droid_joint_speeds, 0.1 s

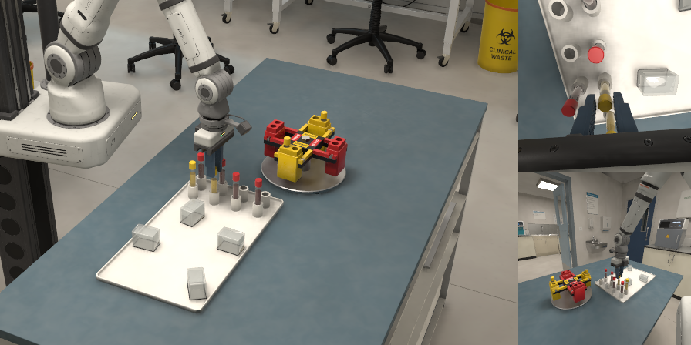R joints 17 27 123 0 30 -2, 474 -129 103, 0 0 -100, -26 -97 0, 22. Torso joints 570. Base. Camera 920 -1674 1093, -18 83 -53, 97 23 3

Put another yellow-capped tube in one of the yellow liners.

[0.00, 0.00, 0.00, 0.00, 0.00, 0.00, 0.88, 0.000, 0.000, 0.000, 0.00]
